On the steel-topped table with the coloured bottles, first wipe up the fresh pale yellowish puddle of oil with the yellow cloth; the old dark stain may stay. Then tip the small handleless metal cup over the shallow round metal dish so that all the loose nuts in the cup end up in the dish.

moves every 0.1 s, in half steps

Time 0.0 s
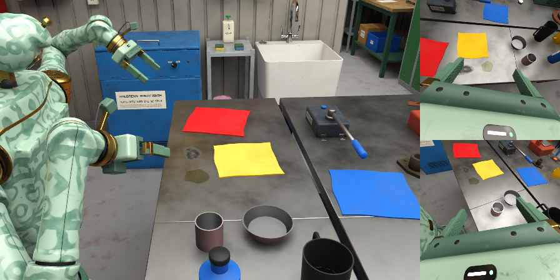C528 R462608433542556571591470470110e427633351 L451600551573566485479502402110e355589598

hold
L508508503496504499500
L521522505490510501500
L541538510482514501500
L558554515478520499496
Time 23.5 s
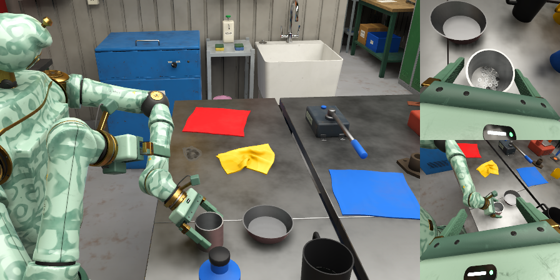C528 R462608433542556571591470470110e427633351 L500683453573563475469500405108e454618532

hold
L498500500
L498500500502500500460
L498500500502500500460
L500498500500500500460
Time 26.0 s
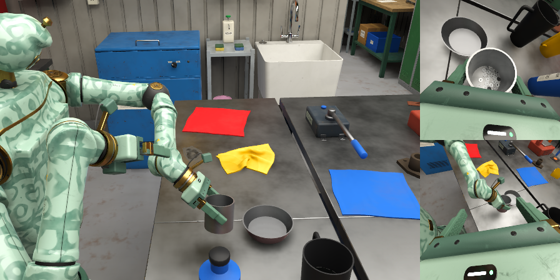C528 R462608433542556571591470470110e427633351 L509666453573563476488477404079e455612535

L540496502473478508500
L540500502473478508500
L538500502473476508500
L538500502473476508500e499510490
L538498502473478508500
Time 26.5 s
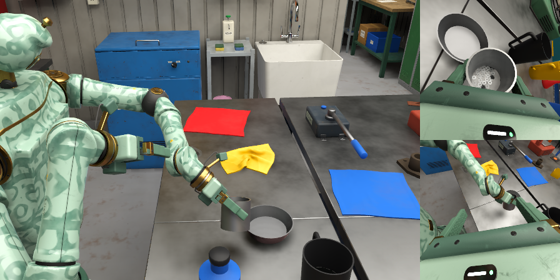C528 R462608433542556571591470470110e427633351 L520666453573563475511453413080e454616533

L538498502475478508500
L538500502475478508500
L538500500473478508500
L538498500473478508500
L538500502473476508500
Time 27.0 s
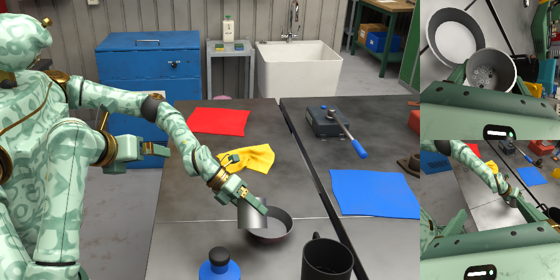C528 R462608433542556571591470470110e427633351 L531666453573563474533435432080e454619529

L540500502475476508500
L538500500475478508500
L538498502473478508500
L538498502473478508500
L536498501475478508500
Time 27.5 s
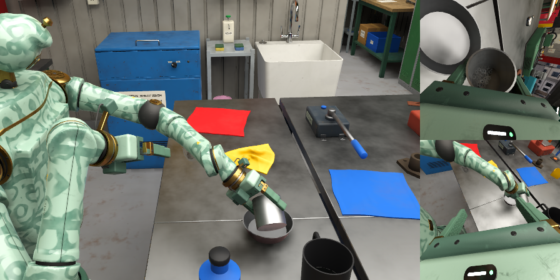C528 R462608433542556571591470470110e427633351 L542667453573563474551425458080e454621521

L528500500481482507500
L518498501485488504500
L508498499
L502498500498498500500
hold
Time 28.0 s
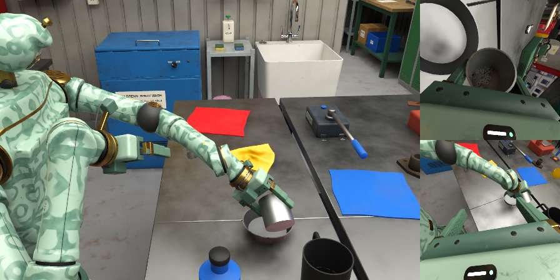C528 R462608433542556571591470470110e427633351 L546667453573563474556423469080e453621516

hold
hold
L502500500492494501500
L504502501483488504500
L506504501477482505500
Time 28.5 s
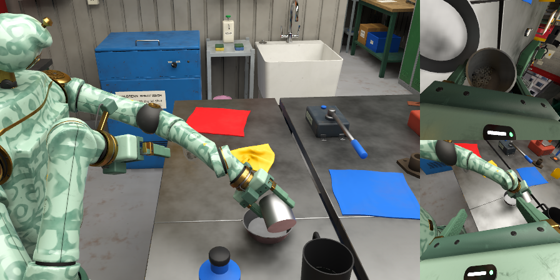C528 R462608433542556571591470470110e427633351 L547667453574562474559422479079e453622516

L508504501471478504500
L508504501469476504500
L508504503469476504500
L506504501469478504500
L508504501469478504500
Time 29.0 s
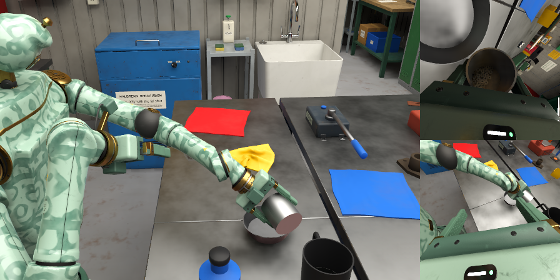C528 R462608433542556571591470470110e427633351 L549668454577558473563424515079e452625514

L508506503469478506500
L505504505469480504500
L505504507467480501500
L505504509467480501500
L503502508467480501500
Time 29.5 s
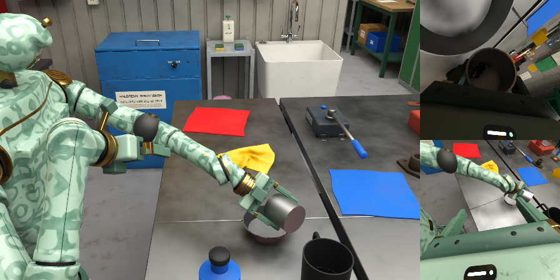C528 R462608433542556571591470470110e427633351 L551670455580552472559435548079e450630514

L503504508465480501500
L503504508465482501500
L503504508467482501500
L501500508470486500500
L499498508474490496500
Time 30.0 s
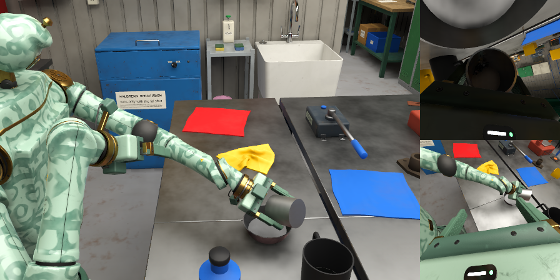C528 R462608433542556571591470470110e427633351 L552671457585544470550455574079e447635515

L497500508479492495500
L497498506483492493500e491516509
L497496506485494494500
L495496505485496494500
L495498505483496493500
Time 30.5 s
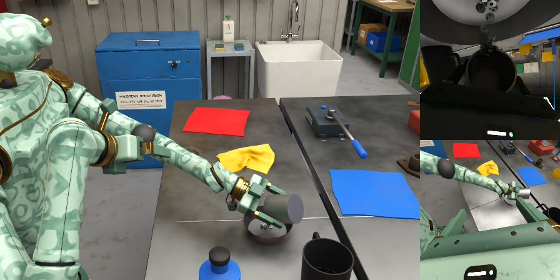C528 R462608433542556571591470470110e427633351 L552670459588534468543465583079e445641518

L497498508483494493500
L497496506485496494500
L497496504486496496500
L497498504492498497500
hold
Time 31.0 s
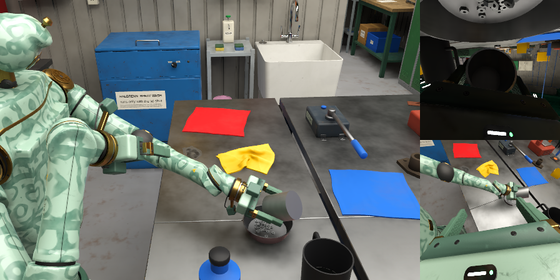C528 R462608433542556571591470470110e427633351 L551670460591527468539473588079e441645518

hold
hold
hold
L498496500508502501500
L498492498518504501500
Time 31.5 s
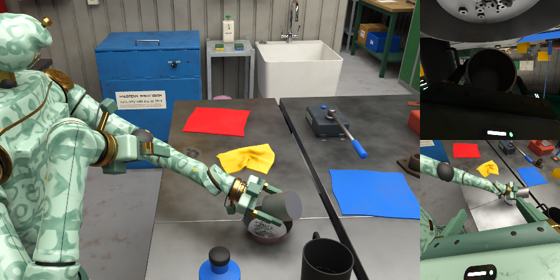C528 R462608433542556571591470470110e427633351 L551670460590529468540470586079e442645518

L498490498528508502500
L497490495534512503500
L495488495536512505500
L495488495538514506500
L495488495536514503500
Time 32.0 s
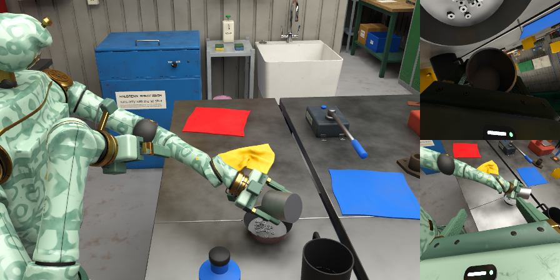C528 R462608433542556571591470470110e427633351 L550667459586541470550446567079e447638521

L495488495536516503500
L493488495534516503500
L488490496534518501500
L482494495535518499500
L478496497533518497500e510478516
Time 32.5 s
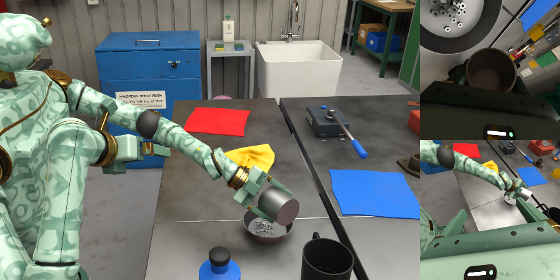C528 R462608433542556571591470470110e427633351 L547666457581551472558428538079e450631523

L474498496531520494500e509482520
L472500496533520495500e503490519
L470502498531520492500e503494519
L468502495531520492500
L468502497531520492500
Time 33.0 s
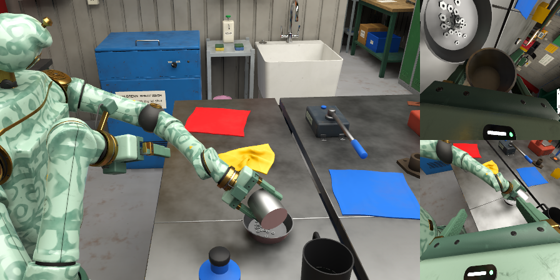C528 R462608433542556572591470470110e427633351 L539666457580554473557418504079e451627529

L468502495531520492500
L468502497531522492500
L468502497531522492500
L468502495529520494500
L470502496529520492500
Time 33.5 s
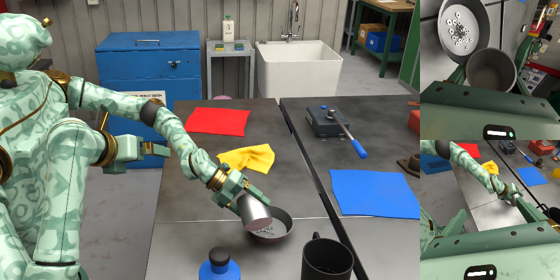C528 R462608433542556572591470470110e427633351 L531667456578556473548418469079e452625533

L468500495531522492500
L468502495531522492500
L468502497531522492500
L468502497531522494500
L468502497529522494500
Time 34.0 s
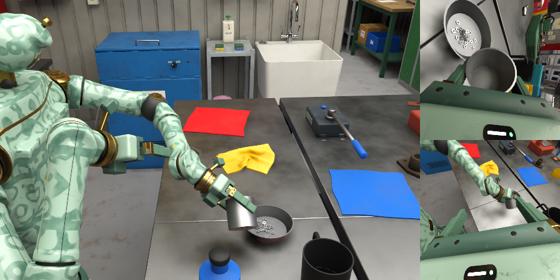C528 R462608433542556572591470470110e427633351 L522668455577558474533429438079e453621535

L468502495529522492500
L468502495529522492500
L468500495531522492500e506474499
L468502497531522494500e507474497
L468502495529522494500e505478497
